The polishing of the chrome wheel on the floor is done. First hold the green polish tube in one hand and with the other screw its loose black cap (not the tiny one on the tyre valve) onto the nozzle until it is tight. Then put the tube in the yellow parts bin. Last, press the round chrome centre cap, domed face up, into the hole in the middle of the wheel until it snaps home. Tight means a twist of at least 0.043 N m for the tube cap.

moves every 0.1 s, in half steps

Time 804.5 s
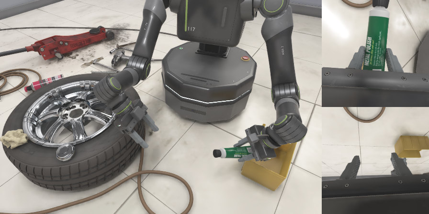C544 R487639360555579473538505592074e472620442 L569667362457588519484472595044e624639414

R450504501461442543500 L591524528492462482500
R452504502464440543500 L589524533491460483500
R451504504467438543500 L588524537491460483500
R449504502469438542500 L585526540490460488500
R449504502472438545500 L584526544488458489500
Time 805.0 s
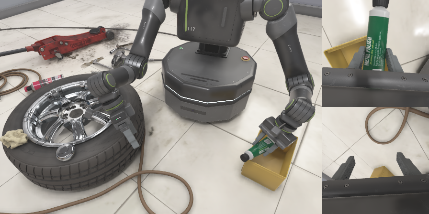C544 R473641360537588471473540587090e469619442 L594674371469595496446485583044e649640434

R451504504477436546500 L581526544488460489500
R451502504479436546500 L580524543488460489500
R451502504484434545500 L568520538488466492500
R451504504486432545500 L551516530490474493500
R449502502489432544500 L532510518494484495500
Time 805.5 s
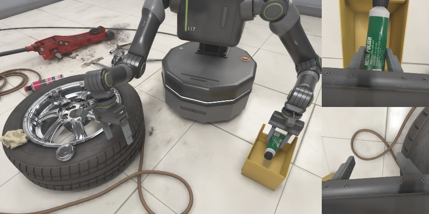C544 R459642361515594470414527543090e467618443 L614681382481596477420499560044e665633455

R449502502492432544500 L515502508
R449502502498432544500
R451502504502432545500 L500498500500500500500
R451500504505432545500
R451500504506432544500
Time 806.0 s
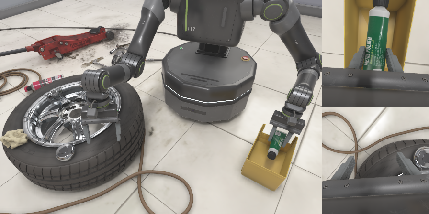C544 R445643362493596472403487479090e466617442 L616682383483596476418500558044e666633456

R449500502509432543500
R449502505515432543500
R449500505518432543500
R451498504522432541500
R451500504525434541500
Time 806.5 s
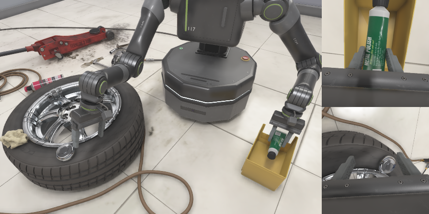C544 R431644362472593475449463422090e465616443 L616682383483596476418500558044e666633456

R449498505527436541500
R449500505530436541500
R451498504533438541500
R451500504534440539500
R455498502534440539500
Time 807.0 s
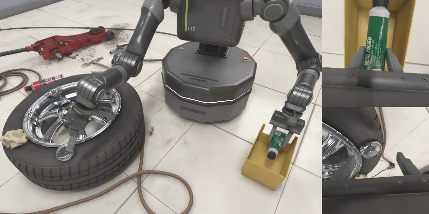C544 R417644363451585478516484403090e464616443 L616682383483596476418500558044e666633456

R460498502528448534500
R469498501522462526500
R480498501514476518500
hold
hold
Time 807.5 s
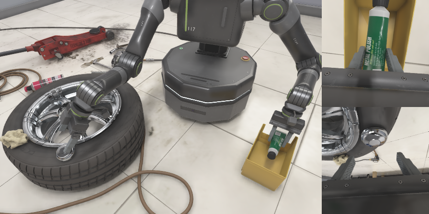C544 R410644363441577476546508412090e464618444 L616682383483596476418500558044e666633456

hold
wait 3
L499496499
hold
hold
hold
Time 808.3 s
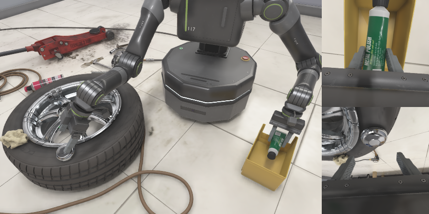C544 R410643363441577476546507412090e464618444 L616682383483596476418500558044e666633456

R494506500500502500500 L500516500
R489518501500506500500 L499538501500498500500
R484528499500510500500 L500560503
R483532495501510499500 L501574501
R484532496501508499500 L500582503
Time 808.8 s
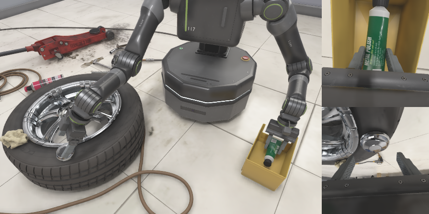C544 R406650362440578481540508409090e463615442 L616697383483596476418500557044e659639460

R487532499500506500500 L499578501
R490530499 L500566500497498500500
R493524499 L500554500
R496518499 L501540501
R496514499 L500528500
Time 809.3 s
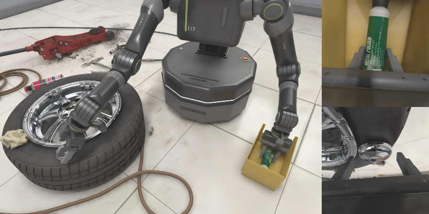C544 R404658362440578482538508408090e463612440 L616713383483595475417500556044e650645463

R497508500 L500514500
hold
hold
R501498501499500499468 L500496500500500500514
hold
R500498503500500500500 L500498500
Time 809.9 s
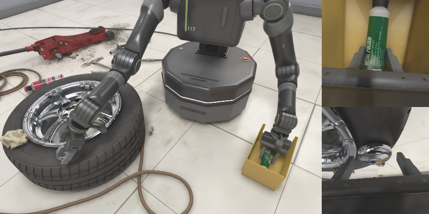C544 R404659362440578481538507408090e463612440 L616715383483595475417500556049e649645463

hold
hold
hold
hold
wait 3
R500480503 L500480500
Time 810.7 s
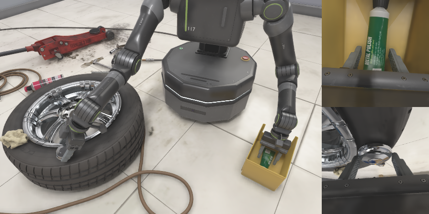C544 R404658362440578482538508408069e463612440 L616715383483595475417500556058e649645463

R498464511 L500458500
R489470544497502500500 L501438501
R483488582497504500500 L500422500
R480498599497504500500 L499412499
R479498600497504500500 L500410500500502500500
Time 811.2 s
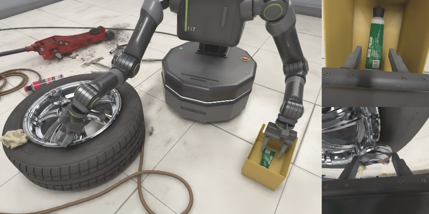C544 R401653377439577481536506407069e459625454 L616697383483595475417500556058e658640462

R478500602497504500500 L500412500
R476500603497504500500 L500418500
R476502603497504500500 L499436499
R478502602497504497500 L499456499501502499500
R481502601497504497500 L500476500
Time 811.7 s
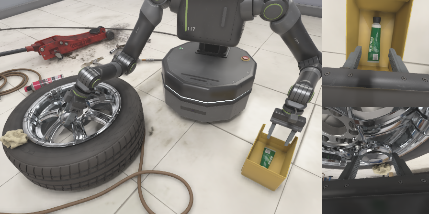C544 R395653405439577480533502406069e451636480 L615677383484596476418501557058e668631454

R480504599497504500500
R480522587497504500500
R483542572
R491550546
R495544523
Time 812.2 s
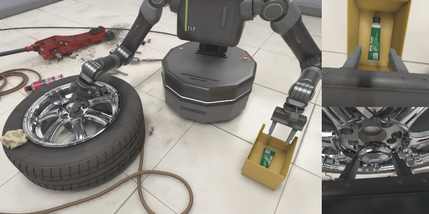C544 R391661426439577480531500405069e447638503 L616676383484596476418501558058e669630454

R499526507
hold
hold
hold
R500504500500502500500
R501508499
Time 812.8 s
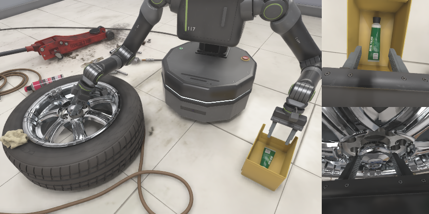C544 R391665427439577481530500405069e448639504 L616677383484596476418501558058e669630454

R501512499499502501500
R500512500
R500514500
R500514500
R500514500501500499500
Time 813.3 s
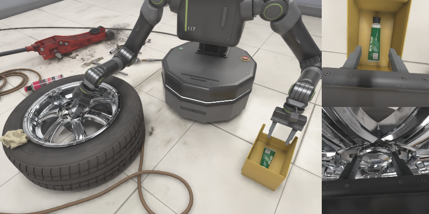C544 R391669426438576481530500404069e450640504 L616677383484596476418501558058e669630454

R501518501
R501524501501500496500
R500532503
R500538503501500493500
R500544503502500491500 L499498499500500500500
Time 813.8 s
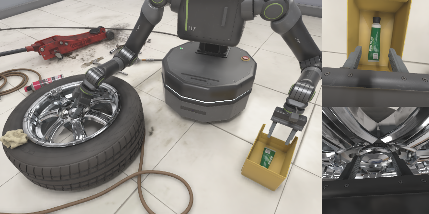C544 R390669426438576481530501404069e451640503 L616677383483596476418500558058e668630454

R500544503
hold
hold
R500532503501500493500
R500520503500500494500
R501510501498500496500
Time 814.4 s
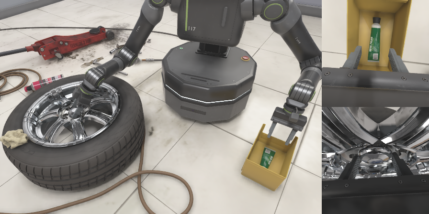C544 R391669426438576482529501404069e450641503 L616677383483596476418500558058e669630454

R501500501499500499500
R500496500
R500494500 L501498501
L501498501
hold
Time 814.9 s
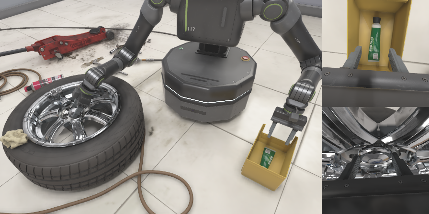C544 R390669426438577482529501404069e450640503 L616676383483596476418500558058e669630454

hold
R500492500497500500512
hold
hold
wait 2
R501502501
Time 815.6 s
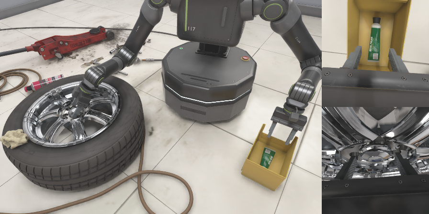C544 R390668426438576481529500404081e450640504 L615676383483596476418500558058e669630454

R501500501
R500486500
R501470501
R506452503
R511438502
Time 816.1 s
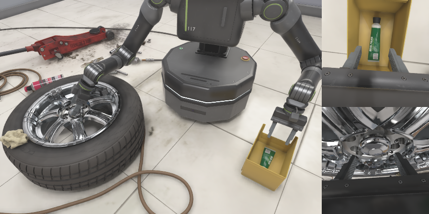C544 R391662427438576481529500404081e448639504 L616677383483596476418500558058e669630454

R517432505
R520436508
R519448506
R513464504
R506482503
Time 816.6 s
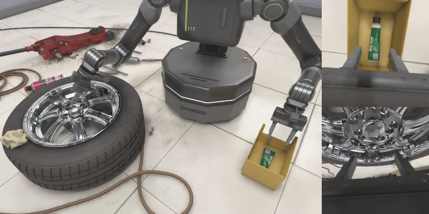C544 R396647428438576481530500404081e443635503 L616677383483596476418500558058e669630454

hold
hold
hold
hold
hold
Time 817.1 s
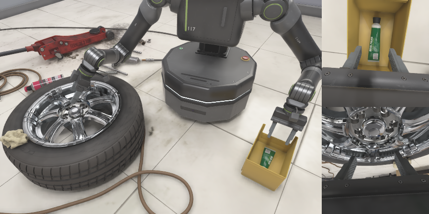C544 R396646428438576481529500404081e443635503 L616677383483596476418500558058e669630454

hold
hold
hold
hold
hold
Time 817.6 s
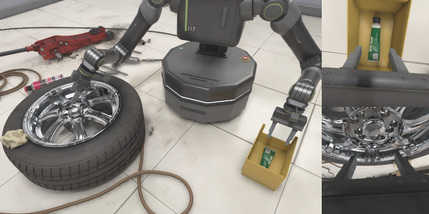C544 R396646428438576481529500404081e443635503 L616677383483596476418500558058e669630454

done
